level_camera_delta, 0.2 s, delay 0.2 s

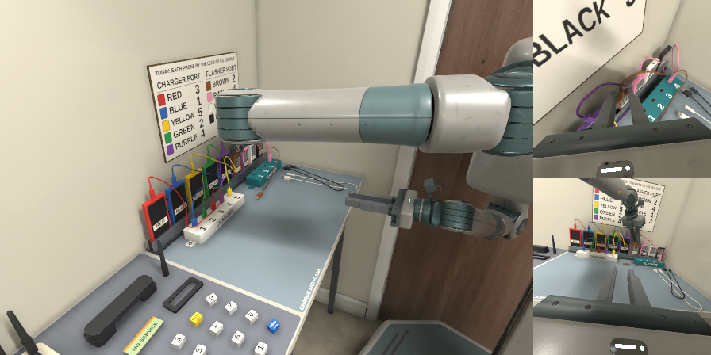R 238 456 735, -86 10 50, 50 -1 87, 26. L -119 423 1045, -26 75 60, 91 0 41, 27. Base. Camera 569, -1 46 89, 100 1 0

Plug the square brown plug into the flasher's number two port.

R500500500 L507490484497503499500 B500500500
